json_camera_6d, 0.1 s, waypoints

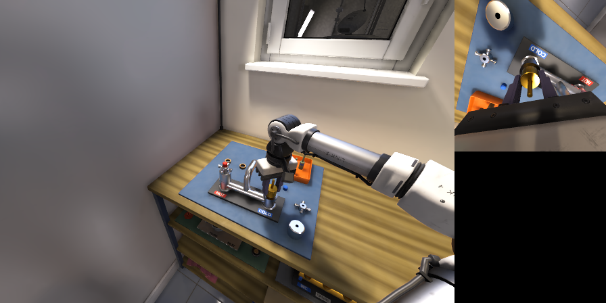R 148 125 569, 0 82 58, -96 16 -22, 35. Base. Camera 527, 0 -82 -58
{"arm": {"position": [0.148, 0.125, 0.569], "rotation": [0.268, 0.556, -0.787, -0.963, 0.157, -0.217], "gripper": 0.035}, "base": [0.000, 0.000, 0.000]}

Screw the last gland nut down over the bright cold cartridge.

{"arm": {"position": [0.147, 0.125, 0.567], "rotation": [-0.573, 0.473, -0.669, -0.820, -0.328, 0.470], "gripper": 0.026}, "base": [0.000, 0.000, 0.000]}
